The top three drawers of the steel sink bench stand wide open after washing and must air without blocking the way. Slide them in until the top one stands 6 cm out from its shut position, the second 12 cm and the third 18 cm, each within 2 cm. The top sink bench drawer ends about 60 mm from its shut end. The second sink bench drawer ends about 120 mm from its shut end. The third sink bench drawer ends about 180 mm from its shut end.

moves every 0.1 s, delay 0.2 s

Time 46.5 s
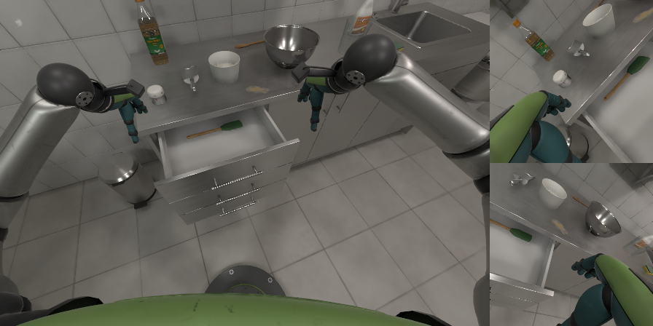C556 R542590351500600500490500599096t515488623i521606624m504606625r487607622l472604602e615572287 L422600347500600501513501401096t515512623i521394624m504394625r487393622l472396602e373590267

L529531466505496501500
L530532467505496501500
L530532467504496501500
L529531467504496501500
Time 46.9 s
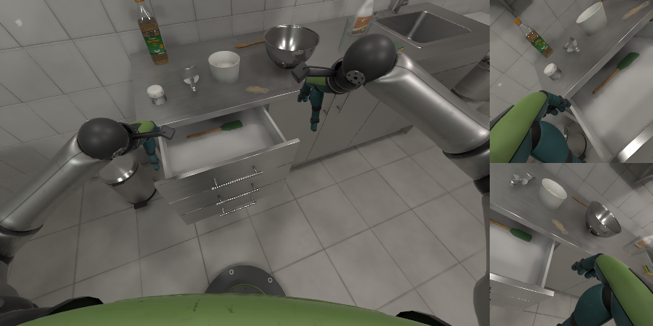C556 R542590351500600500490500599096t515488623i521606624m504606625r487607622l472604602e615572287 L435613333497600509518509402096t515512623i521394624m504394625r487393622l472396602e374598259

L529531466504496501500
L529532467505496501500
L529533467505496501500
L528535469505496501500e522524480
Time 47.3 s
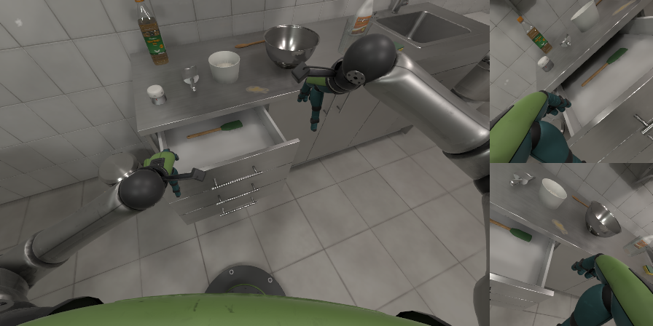C556 R542590351500600500490500599096t515488623i521606624m504606625r487607622l472604602e615572287 L448627319495599516524516404096t515512623i521394624m504394625r487393622l472396602e381609252

L526538472504496502500e521521480
L521542479504496502500e518517479
L515546486505496501500e513512480
L506543500504496501500e508507488
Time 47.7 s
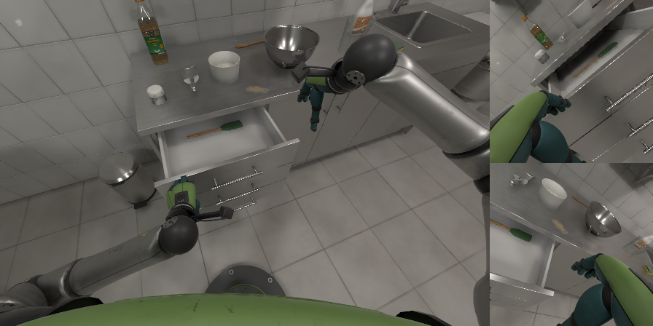C556 R542590351500600500490500599096t515488623i521606624m504606625r487607622l472604602e615572287 L460643306492597522529524407096t515512623i521394624m504394625r487393622l472396602e391620243

L497534515504497501500e504503499
L492522525503498500500e500499507
L490510527
L490502527
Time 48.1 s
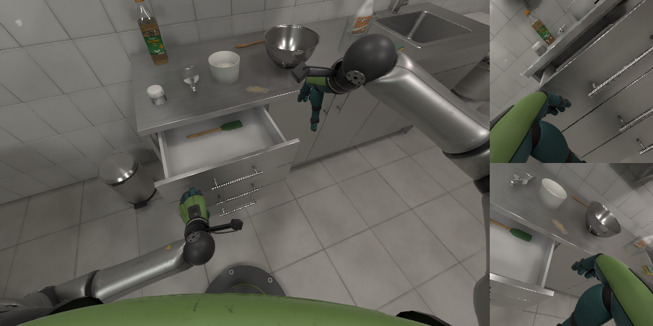C556 R542590351500600500490500599096t515488623i521606624m504606625r487607622l472604602e615572287 L461660308489595528533531411096t515512623i521394624m504394625r487393622l472396602e395623238

L490500526
L487499533
L483499543m500495499e496493522
L480499550i500498499m500494499e496491526
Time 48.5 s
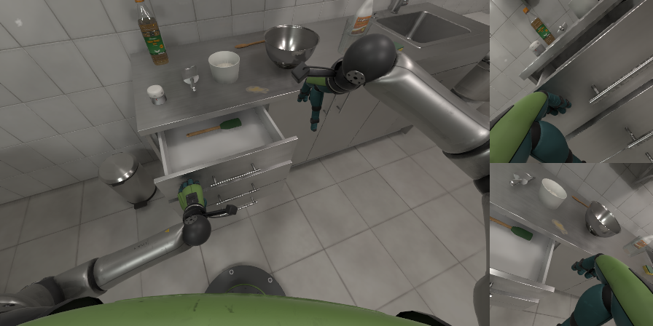C556 R542590351500600500490500599096t515488623i521606624m504606625r487607622l472604602e615572288 L457661319489595529534531411096t515512623i521396625m504398626r487394622l472396602e394622243

L479499552m500493499e497491525
L480499552500500500500m500493498e499492525
L480498552m500492498e501492525
L480498550i500497499e503492524
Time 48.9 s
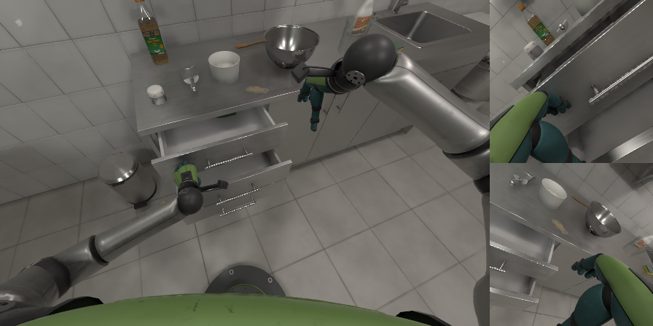C556 R542590351500600500490500599096t515488623i521606624m504606625r487607622l472604602e615572288 L449661340489595529534531411096t515512623i521397625m504397626r487393622l472396602e393619252

L481498547m501492498e504493523
L485498538m500492498e504494519
L490498526
L495500514
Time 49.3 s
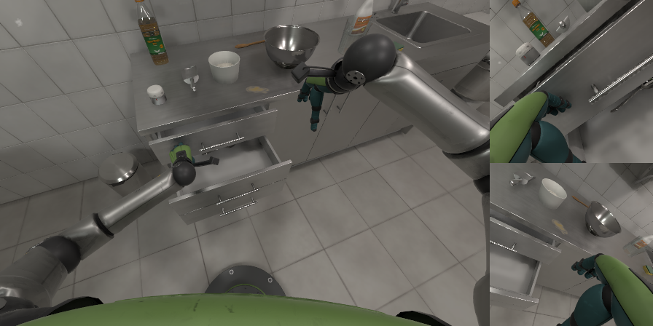C556 R542590351500600500490500599096t515488623i521606624m504606625r487607622l472604602e615572287 L440661361489595528534530411096t515512623i521396625m504394625r487393622l472396602e394616262

hold
L500500501m500500501
Lm500501501
Lm500502501
L503501492
L508502479m500503500
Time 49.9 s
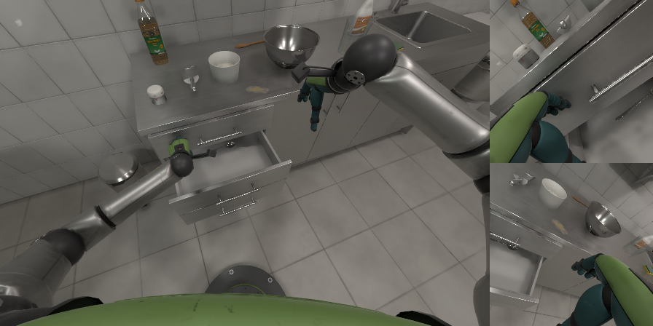C556 R542590351500600500490500599096t515488623i521606624m504606625r487607622l472604602e615572287 L438661366489595529534531411096t515512623i521396625m504390625r487393622l472396602e395615266

L514502464
L517502455m500502500e495506479
L519503449e496506477
L519503449e498507476
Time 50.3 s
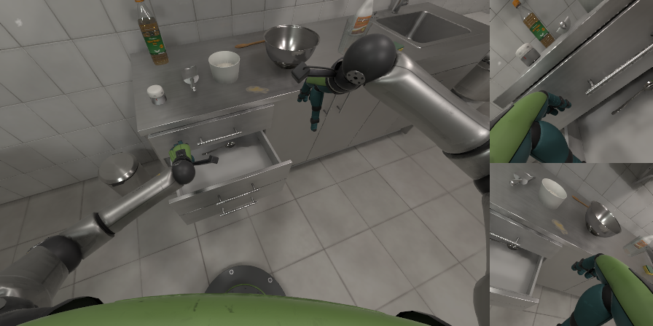C556 R542590351500600500490500599096t515488623i521606624m504606625r487607622l472604602e615572287 L442661358489595529534531411096t515512623i521395625m504392625r487393622l472396602e394616261

L520504449e501508476
L520503449e502508476
L519505450e504509476
L519508449e506509475
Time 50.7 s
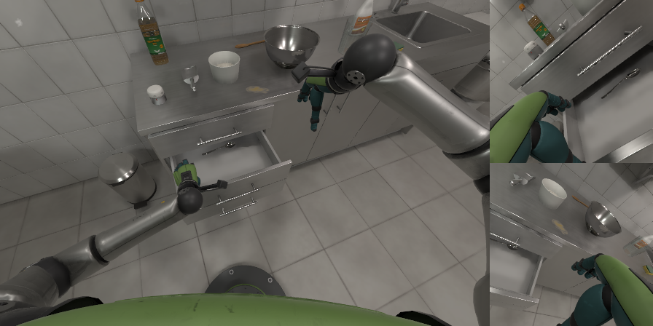C556 R542590351500600500490500599096t515488623i521606624m504606625r487607622l472604602e615572287 L450662335489595529534531411096t515512623i521395625m504393625r487393622l472396602e393619251

L519516452e508509475
L517525458e510509477
L512537468e511508481
L508547480e511507487
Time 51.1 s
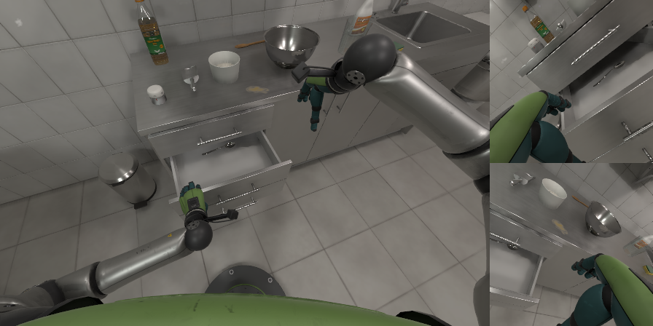C556 R542590351500600500490500599096t515488623i521606624m504606625r487607622l472604602e615572287 L459666313489595529534531411096t515512623i521395625m504393625r487393622l472396602e395623240

L503552493e512507495
L499550504e512507502
L494540516
L490524526
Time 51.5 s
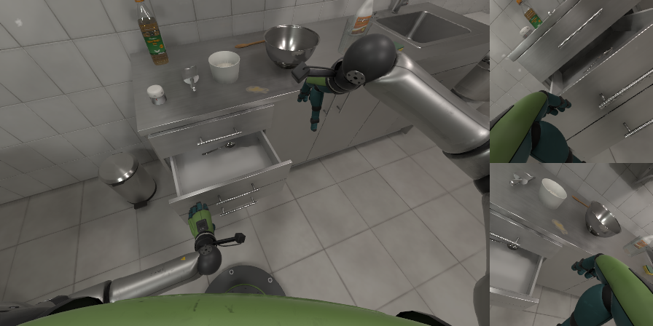C556 R542590351500600500490500599096t515488623i521606624m504606625r487607622l472604602e615572287 L463685304489595529534531411096t515512623i521395625m504393625r487393622l472396602e400626234

L489512529
L490504525
L489500526
L485499536e497496520
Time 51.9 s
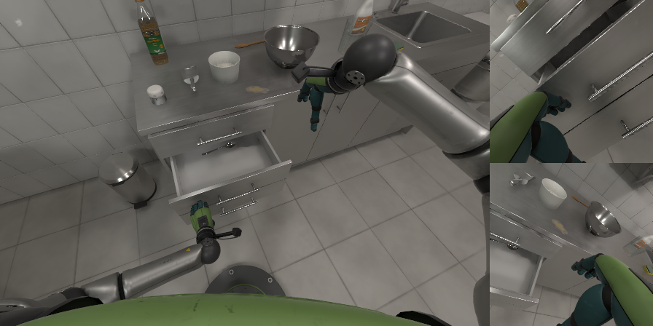C556 R542590351500600500490500599096t515488623i521606624m504606625r487607622l472604602e615572287 L459697313489595529534531411096t515512623i521395625m504393625r487393622l472396602e403628238

L482500546m500494499e498495526
L480499550e499494527
L480499551m500493499e501494527
L480499550e502494527
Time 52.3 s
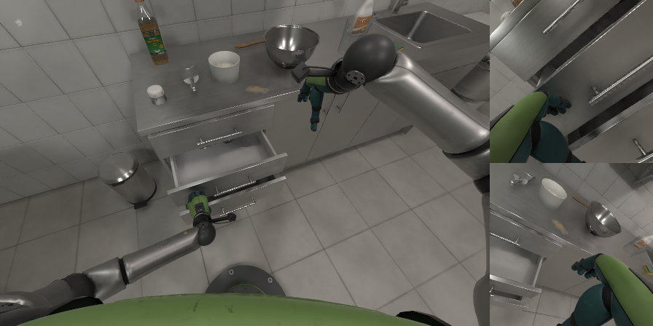C556 R542590351500600500490500599096t515488623i521606624m504606625r487607622l472604602e615572287 L454698327489595529534531411096t515512623i521396625m504398626r487393622l472396602e403626246

L484498540m500492498e502495522
L489498527
L494499515
hold
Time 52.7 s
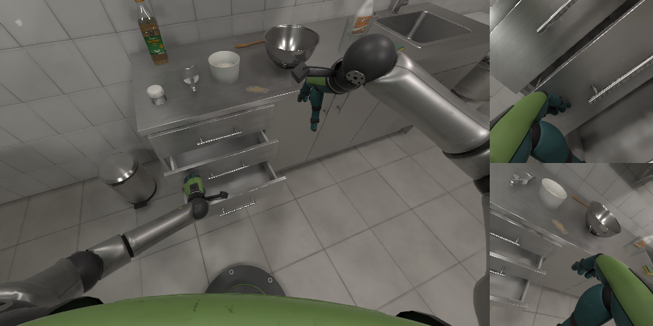C556 R542590351500600500490500599096t515488623i521606624m504606625r487607622l472604602e615572287 L446698347489595529534531411096t515512623i521396625m504393625r487393622l472396602e403624256

Lm500499499
Lm500499500
hold
L503501493m501500500
L507502481m500501500
